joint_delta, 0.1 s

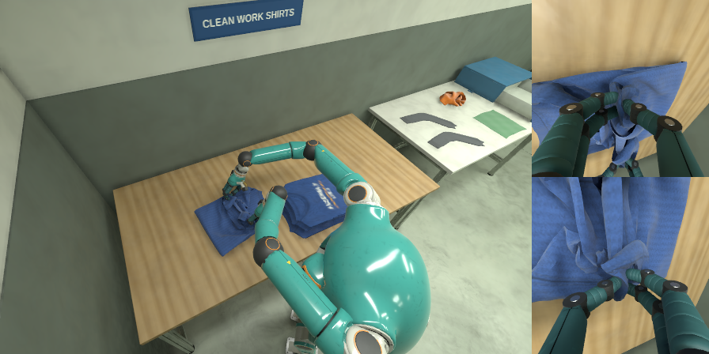R joints 65 68 -57 82 92 -61 -28, 580 -309 85, 28 28 -92, 54 74 40, 1, tips 0 -6 144, 12 15 144, -12 10 147. L joints 109 -9 -92 61 -104 81 145, 426 -203 81, 40 14 -91, 56 74 36, 1, tips 0 10 144, 12 -10 144, -12 -6 146. Torso joints 475. Base. Camera 254 358 1099, 14 -63 -76, -96 -27 4

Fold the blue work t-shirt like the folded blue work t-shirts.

R466512515503519534466499t500524485i500487495m500475487 L496459481464485500510499t500475484i500516492m500521488 B500500500
